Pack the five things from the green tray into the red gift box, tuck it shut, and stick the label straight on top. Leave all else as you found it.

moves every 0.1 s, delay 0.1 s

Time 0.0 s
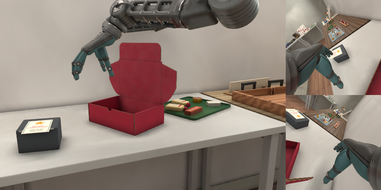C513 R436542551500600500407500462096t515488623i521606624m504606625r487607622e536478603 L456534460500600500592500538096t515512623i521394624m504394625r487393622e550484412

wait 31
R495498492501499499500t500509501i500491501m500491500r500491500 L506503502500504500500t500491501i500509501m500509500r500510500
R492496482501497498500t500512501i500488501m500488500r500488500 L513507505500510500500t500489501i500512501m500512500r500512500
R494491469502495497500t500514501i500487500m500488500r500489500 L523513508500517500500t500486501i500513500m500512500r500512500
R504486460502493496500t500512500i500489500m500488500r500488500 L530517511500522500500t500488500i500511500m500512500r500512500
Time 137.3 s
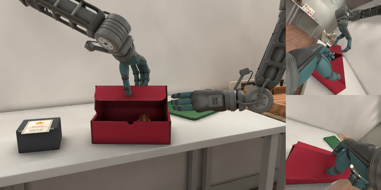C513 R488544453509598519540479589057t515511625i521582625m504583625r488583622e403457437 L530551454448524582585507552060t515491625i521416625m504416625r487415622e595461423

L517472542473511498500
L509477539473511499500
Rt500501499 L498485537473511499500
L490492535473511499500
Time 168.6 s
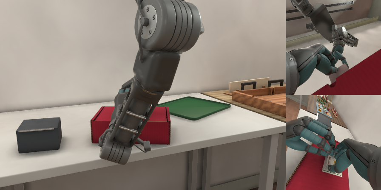C513 R487567469500600500403500523034t515522624i521571625m504571625r487572621e548495545 L486558458507516598494599484012t515467624i521439626m504440625r487438622e507498376

R501492503m500502501 L498488470t500518500i500483500m500484500
R501491511m500501500 L498484467m500488500r500488500
R501495518m499499500 L498482468
R502501519 L498485475
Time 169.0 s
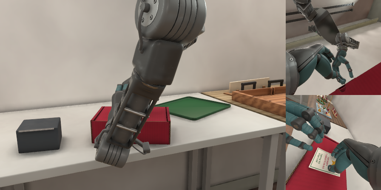C513 R487564471500600500403500523035t515522624i521571625m504573626r487572621e549494546 L486553446507516598494599484047t515484624i521422626m504423625r487422622e508493368

R501505513 L499489482
R500508507t500500501 L500494491
R500509502
R500506501m500500499
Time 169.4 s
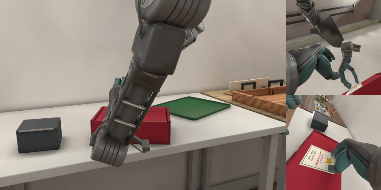C513 R488566477500600500403500523035t515522624i521572625m504572626r487572621e550493551 L485549438507516598494599484050t515486624i521421626m504421625r487420622e508488362

R501503500
R501497498m501501500
R500492495
R499492484
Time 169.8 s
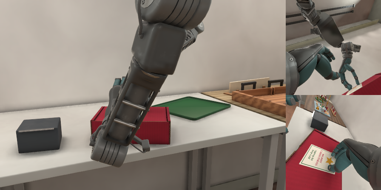C513 R487566477500600500403500523034t515522625i521572625m504571625r487572621e550493551 L485549438507516598494599484050t515486624i521421626m504421625r487420622e508488362

R498496473
R497499465
R497500466
R498502472
